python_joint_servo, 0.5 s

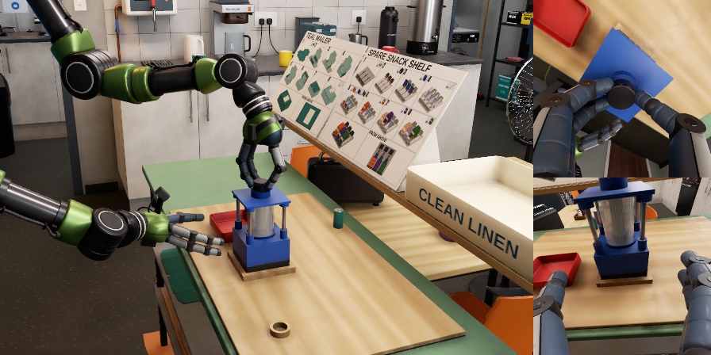R joints 4 -28 87 105 -46 -22, 425 -160 116, 96 0 -27, 0 -100 0, 126, tips 0 -75 146, 12 74 147, -12 74 147. L joints -36 25 75 16 -64 156, 550 -158 213, -2 0 -100, 53 -85 -1, 22, tips 0 20 144, 12 -18 146, -12 -19 146. Torso joints 845. Base. Camera 166 -1205 644, 33 87 -35, 94 -35 1
right.servo_j([0.068, -0.490, 1.510, 1.836, -0.796, -0.390])
right.gripper.move(0.126)
right.move_thumb(0.000, -0.075, 0.146)
right.move_index(0.012, 0.074, 0.147)
right.move_middle(-0.012, 0.074, 0.147)
left.servo_j([-0.634, 0.442, 1.309, 0.274, -1.116, 2.727])
left.gripper.move(0.022)
left.move_thumb(0.000, 0.020, 0.144)
left.move_index(0.012, -0.018, 0.146)
left.move_middle(-0.012, -0.019, 0.146)
torso.move(0.845)
base.move(0.000, 0.000, 0.000)

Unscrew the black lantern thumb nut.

right.servo_j([0.068, -0.490, 1.510, 1.837, -0.796, -0.392])
left.servo_j([-0.663, 0.422, 1.341, 0.111, -1.066, 2.975])
left.gripper.move(0.007)
left.move_thumb(0.000, 0.003, 0.138)
left.move_index(0.012, -0.006, 0.141)
left.move_middle(-0.012, -0.006, 0.142)
